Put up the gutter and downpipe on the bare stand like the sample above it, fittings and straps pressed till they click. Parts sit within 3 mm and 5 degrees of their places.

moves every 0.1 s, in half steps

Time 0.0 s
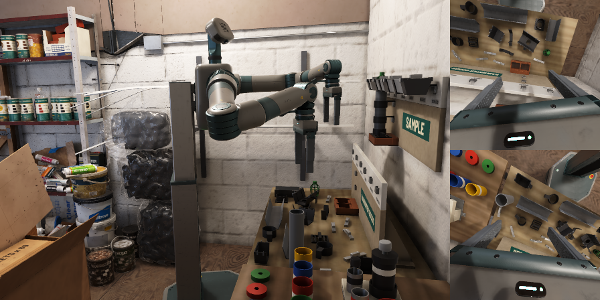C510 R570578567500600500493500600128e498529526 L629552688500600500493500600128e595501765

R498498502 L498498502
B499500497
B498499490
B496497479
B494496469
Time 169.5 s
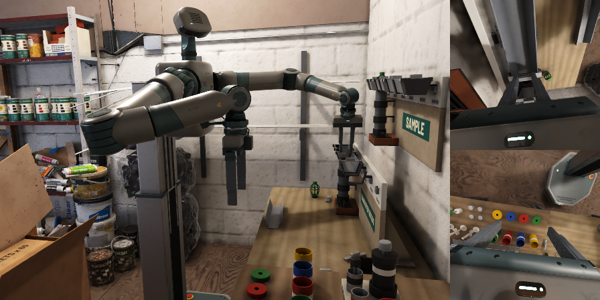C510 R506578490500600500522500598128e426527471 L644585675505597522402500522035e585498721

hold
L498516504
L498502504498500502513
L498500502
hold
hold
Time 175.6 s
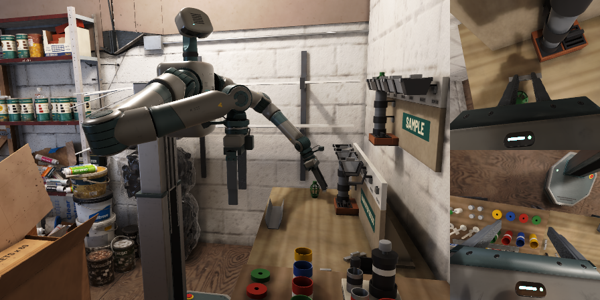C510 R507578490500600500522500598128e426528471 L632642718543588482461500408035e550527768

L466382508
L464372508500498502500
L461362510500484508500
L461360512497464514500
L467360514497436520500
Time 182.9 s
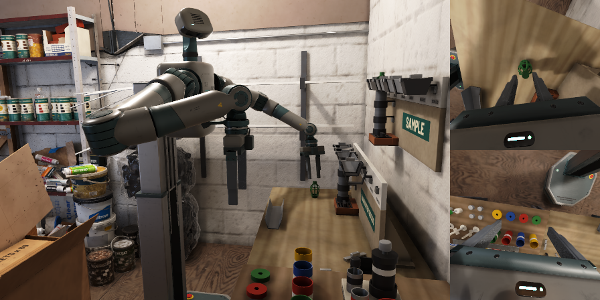C510 R507578490500600500522500598128e426528471 L620634730504598478598500520042e548527770

L503540490
L500524496500500498500
L498510498
hold
L498498502500500500476
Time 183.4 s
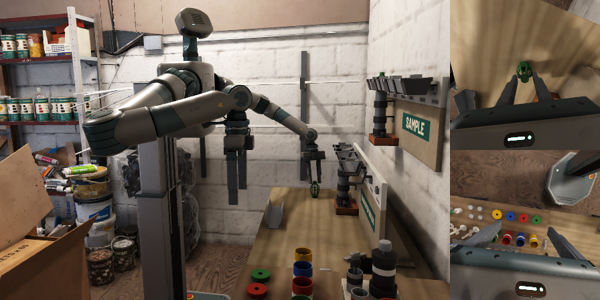C510 R507578490500600500522500598128e426528471 L621640729505598479598500520042e549530768

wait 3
L498500500
L498500500500500500496
hold
hold
L496474506
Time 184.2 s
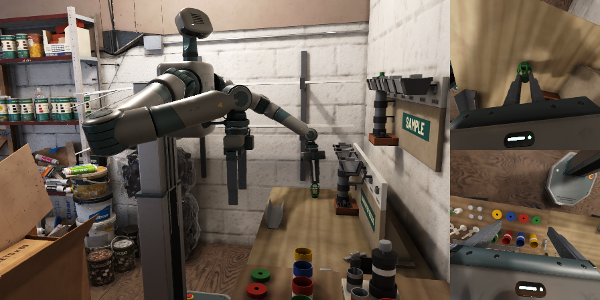C510 R507578490500600500522500598128e426528471 L621640729504598479598500520021e549530768

L489448509
L475416515
L457398516e455438548
L443382515
L437374509
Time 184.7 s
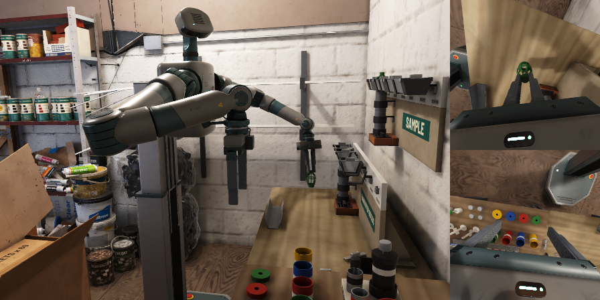C510 R507578490500600500522500598128e426528471 L615622732505598479598499520021e541519777

L449372489498502502500
L468370466
L491372443
L508376428500502502500
L523382417
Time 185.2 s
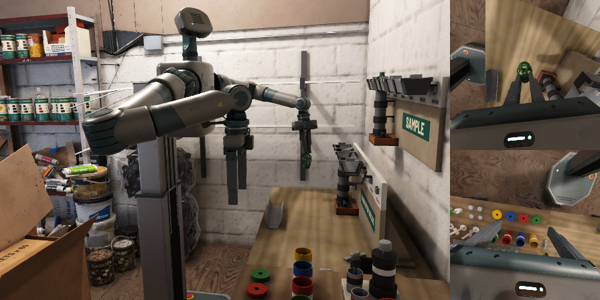C510 R507578490500600500522500598128e426527471 L609594724504598479598500519021e535510782

L531388412500502500500
L539394408500502500500e573482456
L545398406e575478450
Re502502500 L557406409500502500500e586478437
L567418412e588480429
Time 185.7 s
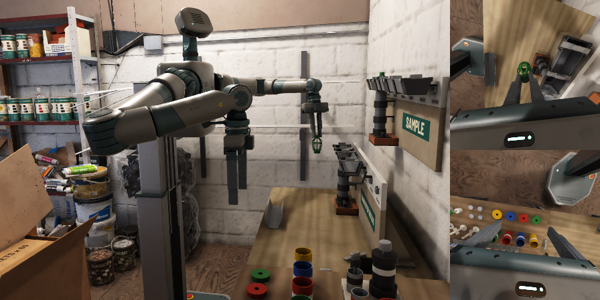C510 R507577490500600500522500598128e426527471 L618570704504598479598500518021e550506772

L576440424
L582456434
L585478451
L586492461500502498500
L580504472
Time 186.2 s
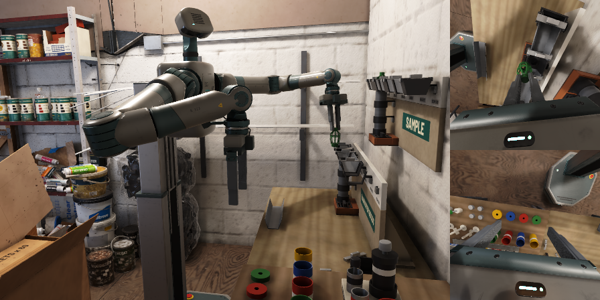C510 R507578490500600500522500598128e426528472 L637561689503598479599501517021e567504755

L565508482
L541508490
hold
hold
hold
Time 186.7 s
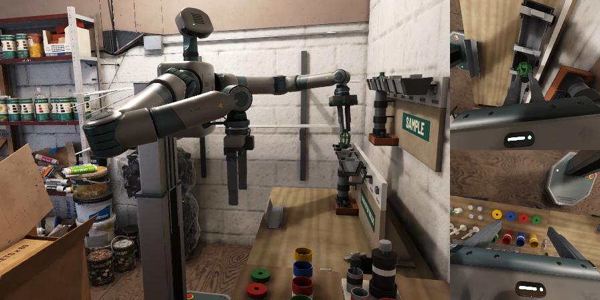C510 R507578490500600500522500598128e426529472 L646563686504598479599500517021e573505747

hold
hold
hold
hold
hold
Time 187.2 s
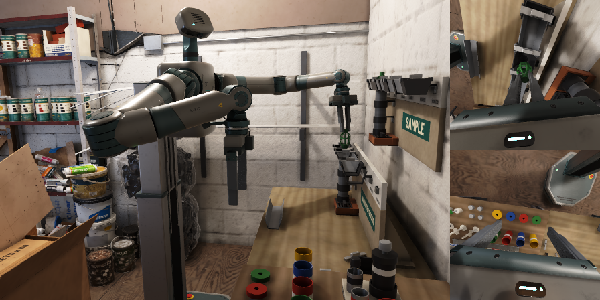C510 R507578490500600500522500598128e426528472 L646563687504598479599500517021e573505747

hold
hold
hold
L498498504
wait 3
L498512504500498500500
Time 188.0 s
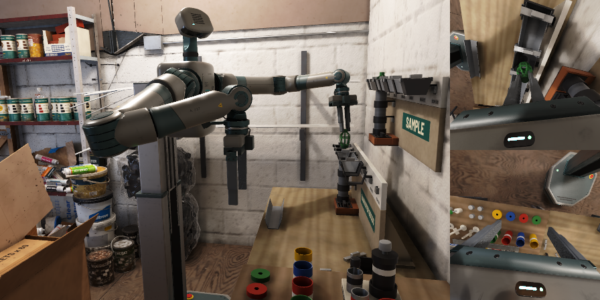C510 R507578490500600500522500598128e426529472 L646563687504598479599500517021e573505748

L498526506502496500500
L498544506
L498554504
L498556502
L498550502
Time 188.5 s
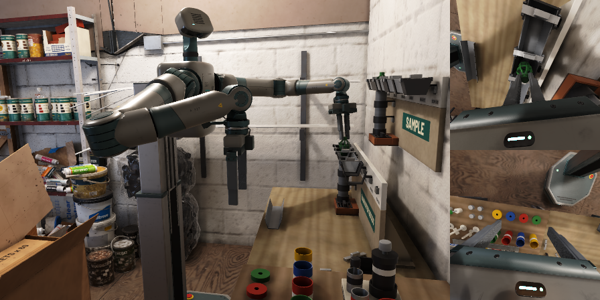C510 R507578490500600500522500598128e426529472 L646574688504598480598500518021e572509748

L498538500
L498530500
L498526500
L498528502
L498520502
